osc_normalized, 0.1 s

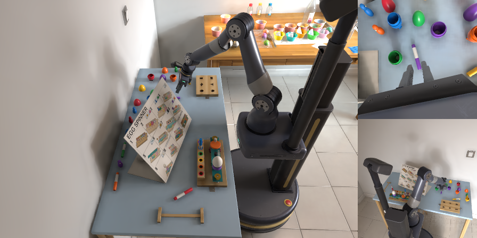R 511 -235 71, 40 0 -91, 0 -100 0, 25. Base. Camera 395 920 957, 7 -71 -70, -100 -6 -5

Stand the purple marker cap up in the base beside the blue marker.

[0.001, 0.000, -0.026, 0.000, 0.000, 0.000, 0.55, 0.000, 0.000, 0.000]
